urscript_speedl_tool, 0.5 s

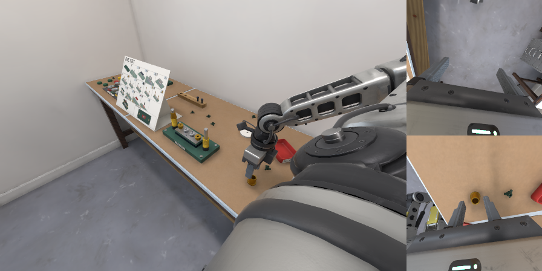R 168 419 317, 0 100 0, 69 0 72, 42. L -424 121 66, 0 100 0, -70 0 -72, 110. Base. Head -46 40. Camera 1265, 0 64 76, 100 0 0

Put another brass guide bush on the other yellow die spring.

speedl(in_tool([-0.016, 0.000, 0.017, -0.01, 0.00, 0.01]), a=5) # right
rq_move(158) # right
speedl(in_tool([0.000, 0.000, 0.000, 0.00, 0.00, 0.00]), a=5) # left
rq_move(0) # left
set_base([0.000, 0.000, 0.000])
set_head([0.00, 0.00])
